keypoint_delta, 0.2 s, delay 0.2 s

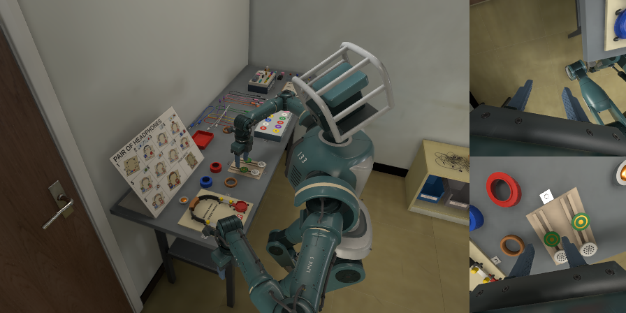R 29 885 1072, -1 100 -1, 60 1 80, 53. L -19 883 529, -1 100 1, 74 0 67, 57. Base. Camera 950, 0 62 78, 100 0 0

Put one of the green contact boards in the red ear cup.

R531525570500500501500499501 L500500500 B500500500
